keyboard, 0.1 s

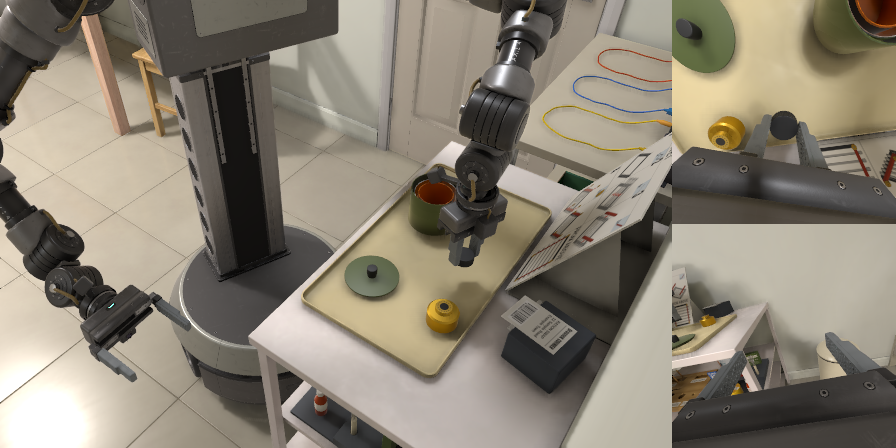R -297 821 573, 82 8 -57, -57 0 -82, 110. L 230 777 745, 0 100 0, 86 0 51, 35. Base. Camera 1545, 0 69 73, 100 0 0

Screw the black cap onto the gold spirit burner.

L> a9 r3 s20 q3 x35
